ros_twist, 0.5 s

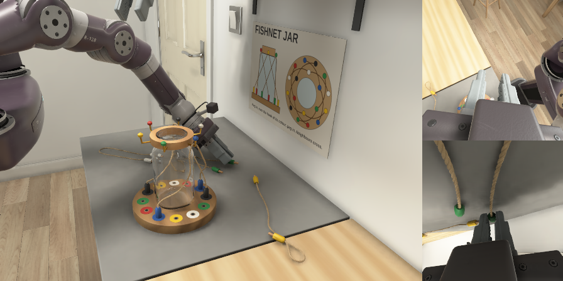R 602 -13 30, 56 -48 -68, 65 76 0, 12. L 334 -222 447, -39 -55 -74, -82 58 0, 23. Base. Camera 235 -812 487, 34 84 -42, 93 -37 0

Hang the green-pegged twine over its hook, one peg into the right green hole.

right_twist: {linear: {x: -0.150, y: 0.024, z: 0.099}, angular: {x: 0.41, y: 0.00, z: -0.23}}
right_gripper: {position: 0.000}
left_twist: {linear: {x: 0.092, y: 0.054, z: -0.039}, angular: {x: -0.12, y: -0.11, z: 0.42}}
left_gripper: {position: 0.027}
cmd_vel: {linear: {x: 0.000, y: 0.000}, angular: {z: 0.000}}
